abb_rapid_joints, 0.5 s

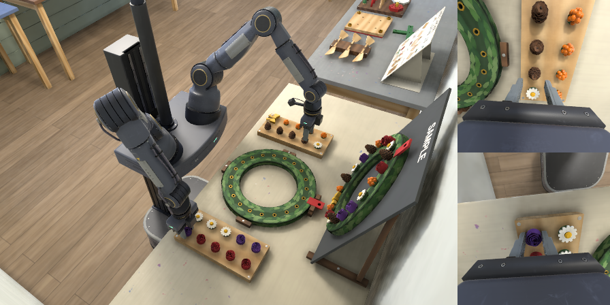R joints 22 25 -8 126 -36 24 4, 322 -347 43, 0 1 -100, 1 100 1, 33. L joints 4 41 -5 91 -23 48 7, 510 273 82, 0 0 -100, 1 100 0, 45. Torso joints 532. Base. Camera 825 -769 1105, -39 56 -73, 85 53 -5
T_ROB_R: MoveAbsJ [22.3,25.1,-7.5,125.5,-36.4,23.9,4.5], vmax, fine, tool0;
T_ROB_R: g_MoveTo 32.6;
T_ROB_L: MoveAbsJ [3.9,41.0,-5.2,91.2,-22.8,47.5,7.2], vmax, fine, tool0;
T_ROB_L: g_MoveTo 44.7;
Set_torso [531.8];
Set_base [0.0,0.0,0.0];

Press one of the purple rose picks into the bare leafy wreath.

T_ROB_R: MoveAbsJ [22.1,17.1,-4.0,125.3,-31.6,32.7,0.9], vmax, fine, tool0;
T_ROB_R: g_MoveTo 20.6;
T_ROB_L: MoveAbsJ [3.6,40.1,-5.1,91.3,-22.6,48.3,7.1], vmax, fine, tool0;
Set_base [0.2,0.1,0.0];
